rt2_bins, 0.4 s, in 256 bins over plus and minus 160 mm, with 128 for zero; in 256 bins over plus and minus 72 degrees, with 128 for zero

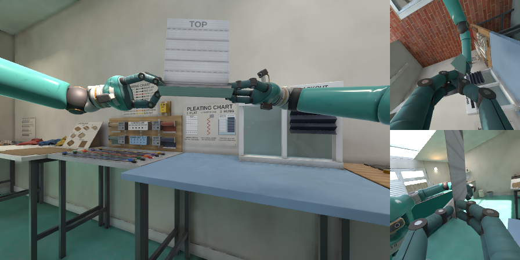R 592 -98 1096, -28 96 8, 94 29 -17, 4, tips 0 -11 145, 12 9 146, -12 10 146. L 569 84 1091, -8 -99 13, 39 -15 -91, 0, tips 0 2 143, 12 -1 145, -12 -2 145. Base. Head 0 0. Camera 186 0 982, 100 0 0, 0 -100 0

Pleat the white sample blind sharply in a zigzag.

0 123 129 126 116 141 109 216 128 125 128 128 131 128 128 130 129 127 128 122 128 95 128 255 128 130 130 128 125 130 128 125 130 128 128 128 128 128
